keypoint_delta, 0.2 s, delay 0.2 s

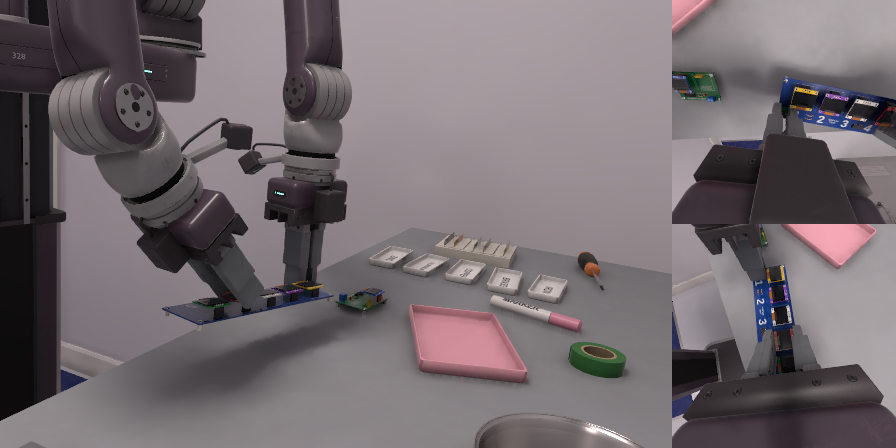R -85 194 584, 44 77 47, 77 -6 -64, 26. L -24 213 703, -1 100 -1, -64 -1 -77, 9. Camera 284, 2 20 98, 100 -9 0

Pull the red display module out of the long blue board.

R513486518497524455457527487 L500500501506501508495500495
